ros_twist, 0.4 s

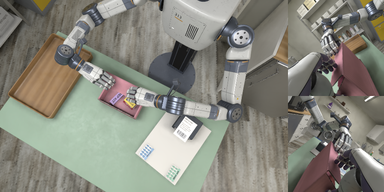R 519 -191 200, -7 45 -89, -4 89 46, 66, tips 15 6 124, 21 89 125, 4 86 125, -13 87 122, -27 89 109. L 497 -21 201, 7 -41 -91, -24 88 -42, 68, tips 15 -4 124, 21 -89 125, 4 -86 125, -12 -87 122, -28 -89 109. Base. Camera 650 124 1055, -19 -13 -97, -56 83 -1

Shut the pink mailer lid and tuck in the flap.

right_twist: {linear: {x: 0.003, y: -0.001, z: -0.010}, angular: {x: -0.30, y: -0.04, z: -0.09}}
right_gripper: {position: 0.071}
right_thumb: {thumb_x: 0.000, thumb_y: 0.003, thumb_z: 0.000}
right_index: {index_x: -0.001, index_y: 0.003, index_z: 0.000}
right_middle: {middle_x: 0.000, middle_y: 0.000, middle_z: 0.000}
right_ring: {ring_x: 0.000, ring_y: -0.004, ring_z: 0.000}
right_little: {little_x: 0.000, little_y: -0.003, little_z: 0.001}
left_twist: {linear: {x: 0.003, y: -0.006, z: -0.008}, angular: {x: 0.31, y: 0.06, z: 0.09}}
left_gripper: {position: 0.070}
left_thumb: {thumb_x: 0.002, thumb_y: -0.011, thumb_z: 0.000}
left_index: {index_x: 0.000, index_y: 0.004, index_z: 0.000}
left_middle: {middle_x: 0.000, middle_y: 0.004, middle_z: 0.000}
left_ring: {ring_x: 0.000, ring_y: 0.010, ring_z: 0.000}
left_little: {little_x: 0.000, little_y: 0.004, little_z: 0.000}
cmd_vel: {linear: {x: 0.000, y: 0.000}, angular: {z: 0.000}}
